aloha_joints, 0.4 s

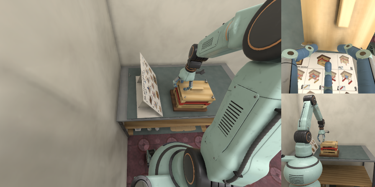R joints 11 20 113 1 43 -165, 437 -89 196, 1 0 -100, -89 45 -1, 51, tips 0 -35 147, 28 16 146, -29 17 146. Torso joints 319. Base. Camera 38 206 737, 54 -3 -84, -5 -100 0
[0.200, 0.348, 1.965, 0.018, 0.750, -2.884, 0.36, 0.000, -0.035, 0.147, 0.028, 0.016, 0.146, -0.029, 0.017, 0.146, 0.319, 0.000, 0.000, 0.000]

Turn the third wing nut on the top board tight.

[0.178, 0.410, 1.859, 0.018, 0.797, -2.864, 0.34, 0.000, -0.032, 0.147, 0.029, 0.016, 0.146, -0.028, 0.016, 0.146, 0.319, 0.000, 0.000, 0.000]
